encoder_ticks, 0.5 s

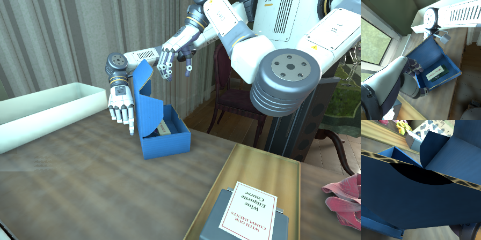R joints 59 9 -56 44 93 -70 -72, 631 -2 781, -5 14 -99, 1 99 14, 69, tips 15 -11 124, 15 104 124, 6 44 74, -10 40 66, -21 39 59. L joints 59 18 -58 119 36 -115 71, 473 22 955, -10 0 -99, -99 -1 10, 49, tips 15 -15 124, 21 -79 125, 4 -79 125, -13 -79 122, -28 -81 109. Torso joints 664. Camera 632 576 1099, -26 -84 -47, -96 29 2
2719,2152,1407,2543,3111,1256,1229,69,15,-11,124,15,104,124,6,44,74,-10,40,66,-21,39,59,2715,2250,1383,3401,2456,739,2855,49,15,-15,124,21,-79,125,4,-79,125,-13,-79,122,-28,-81,109,664

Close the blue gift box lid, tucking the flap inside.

2719,2151,1408,2541,3111,1256,1226,69,15,-11,124,15,104,125,6,43,75,-10,40,65,-21,39,59,2996,2272,1283,3168,2732,869,2833,50,15,-15,124,21,-79,125,4,-79,125,-13,-79,122,-28,-81,109,666
